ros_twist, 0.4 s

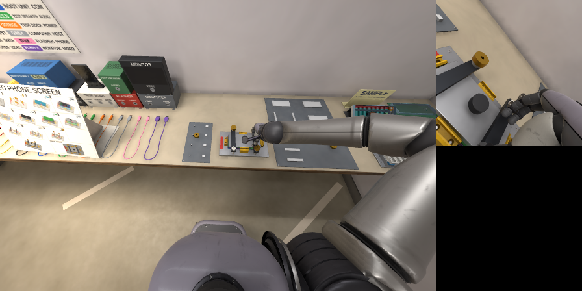R 495 -146 66, 0 0 -100, 100 -1 0, 44, tips 23 10 104, 20 67 105, 5 66 105, -9 34 55. Base. Head 2 58. Camera 120 3 599, 53 2 -85, 4 -100 0

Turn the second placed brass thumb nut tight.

twist: {linear: {x: -0.041, y: -0.018, z: -0.001}, angular: {x: 0.00, y: 0.00, z: 0.00}}
gripper: {position: 0.037}
thumb: {thumb_x: -0.014, thumb_y: 0.002, thumb_z: -0.002}
index: {index_x: 0.000, index_y: 0.000, index_z: 0.000}
middle: {middle_x: 0.000, middle_y: 0.000, middle_z: 0.000}
ring: {ring_x: 0.000, ring_y: 0.000, ring_z: 0.000}
cmd_vel: {linear: {x: 0.001, y: 0.000}, angular: {z: 0.000}}
head: {pan: 0.00, tilt: 0.00}
